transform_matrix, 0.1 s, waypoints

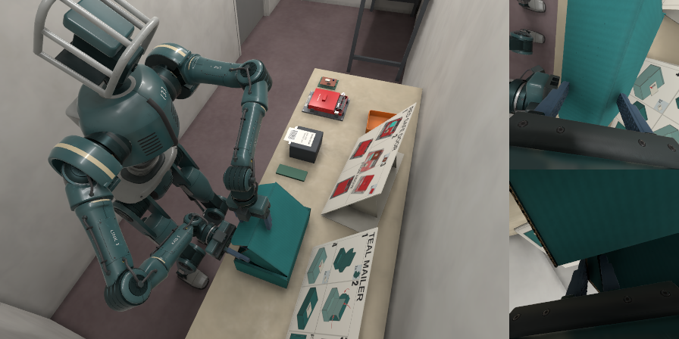R 459 -175 923, 99 -11 -4, 11 99 12, 20. L 453 -97 994, 15 -1 -99, 99 1 15, 80. Base. Camera 666 -469 1833, -28 53 -80, 92 39 -6
right matrix: -0.022 0.111 0.994 0.459 0.125 0.986 -0.108 -0.175 -0.992 0.122 -0.035 0.923; gripper: 0.020
left matrix: -0.010 0.988 0.153 0.453 1.000 0.012 -0.013 -0.097 -0.015 0.153 -0.988 0.994; gripper: 0.080
base: 0.000 0.000 0.000

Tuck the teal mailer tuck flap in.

right matrix: -0.031 0.116 0.993 0.452 0.125 0.986 -0.111 -0.173 -0.992 0.121 -0.045 0.923
left matrix: -0.009 0.988 0.155 0.455 1.000 0.011 -0.013 -0.097 -0.014 0.155 -0.988 0.992
